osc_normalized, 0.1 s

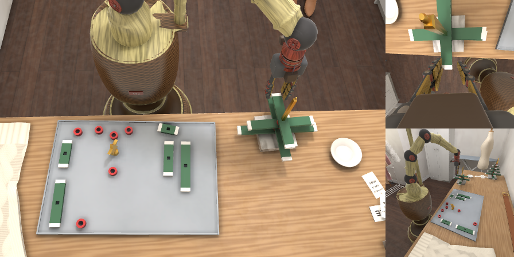R 385 508 149, 2 5 -100, 9 -99 -5, 43. Base. Camera 954 174 1080, -43 5 -90, 3 100 4

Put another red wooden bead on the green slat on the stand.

[0.011, -0.135, 0.000, -0.008, -0.019, -0.027, 0.35, 0.000, 0.000, 0.000]
